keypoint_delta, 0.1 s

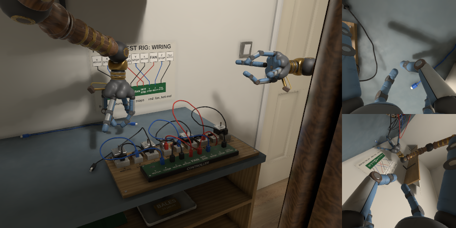R 329 197 1033, -99 0 -15, 0 -100 0, 24, tips 0 -22 179, 146 0 157, 0 22 179, -146 0 157. L -211 404 911, -3 99 -14, -99 -2 12, 14, tips 0 17 179, 146 0 157, 0 -17 179, -145 0 159. Base. Camera 451, 0 37 93, 100 -1 0

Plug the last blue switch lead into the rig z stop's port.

R500500500499496499499505499t500500499i500500500m500500500r500500500 L494479504511502509502502529t500500500i499500500m500500501r498500499 B500500500
